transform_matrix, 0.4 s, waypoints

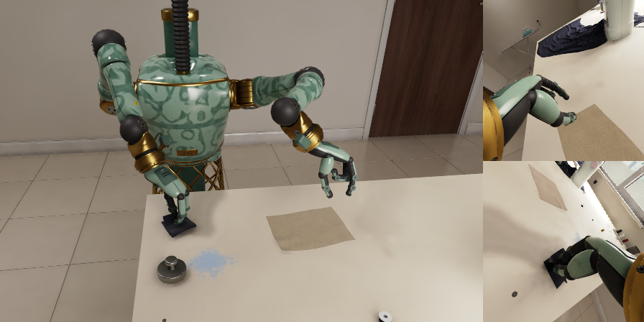R 449 -30 17, 0 0 -100, 74 67 0, 0, tips 15 34 104, 18 45 104, 3 46 105. L 497 304 84, 32 8 -94, 11 -99 -5, 15, tips 11 -20 104, 18 -59 105, 5 -37 58. Camera 1127 -4 505, -87 14 -47, 15 99 2
right matrix: -0.672 0.740 0.005 0.449 0.740 0.672 -0.001 -0.030 -0.004 0.003 -1.000 0.017; gripper: 0.000; thumb: 0.015 0.034 0.104; index: 0.018 0.045 0.104; middle: 0.003 0.046 0.105
left matrix: 0.942 0.109 0.318 0.497 0.089 -0.993 0.078 0.304 0.325 -0.045 -0.945 0.084; gripper: 0.015; thumb: 0.011 -0.020 0.104; index: 0.018 -0.059 0.105; middle: 0.005 -0.037 0.058

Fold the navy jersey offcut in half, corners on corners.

right matrix: -0.672 0.741 0.006 0.449 0.741 0.672 -0.002 -0.030 -0.006 0.003 -1.000 0.017; gripper: 0.004; thumb: 0.014 0.025 0.106; index: 0.017 0.040 0.103
left matrix: 0.942 0.109 0.319 0.497 0.089 -0.993 0.078 0.304 0.325 -0.045 -0.945 0.084; middle: 0.005 -0.037 0.057
